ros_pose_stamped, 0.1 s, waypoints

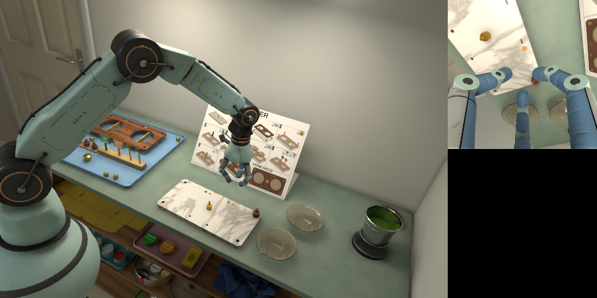R 460 -336 146, 0 -2 -100, 60 -80 1, 33, tips 0 -24 147, 21 12 146, -21 13 146. Base. Camera -316 -653 831, 74 36 -56, 48 -88 7
pose: {position: {x: 0.4595, y: -0.3361, z: 0.1457}, orientation: {x: 0.949, y: 0.315, z: -0.005, w: 0.009}}
gripper: {position: 0.0326}
thumb: {thumb_x: 0.0000, thumb_y: -0.0242, thumb_z: 0.1468}
index: {index_x: 0.0209, index_y: 0.0120, index_z: 0.1462}
middle: {middle_x: -0.0209, middle_y: 0.0126, middle_z: 0.1463}
base: {forward: 0.0000, left: 0.0000, turn_left: 0.000}

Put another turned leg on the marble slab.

pose: {position: {x: 0.4583, y: -0.2624, z: 0.1650}, orientation: {x: 0.928, y: 0.374, z: -0.005, w: 0.005}}
gripper: {position: 0.0333}
thumb: {thumb_x: 0.0000, thumb_y: -0.0248, thumb_z: 0.1469}
index: {index_x: 0.0208, index_y: 0.0121, index_z: 0.1463}
middle: {middle_x: -0.0208, middle_y: 0.0127, middle_z: 0.1463}
base: {forward: 0.0003, left: -0.0002, turn_left: 0.001}
